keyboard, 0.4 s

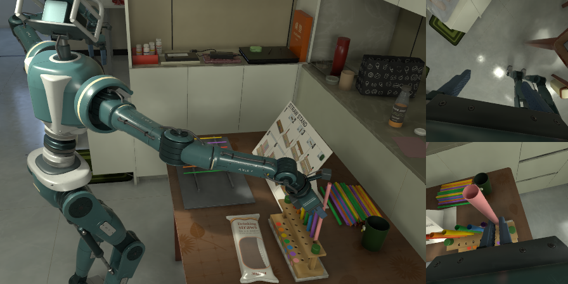R 355 775 899, 63 77 12, 20 -1 -98, 10. L -518 670 1821, 0 100 0, 66 0 -75, 110. Base. Camera 1766, 2 52 85, 100 -4 0

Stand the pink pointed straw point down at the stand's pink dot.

R> d3 f10 x2
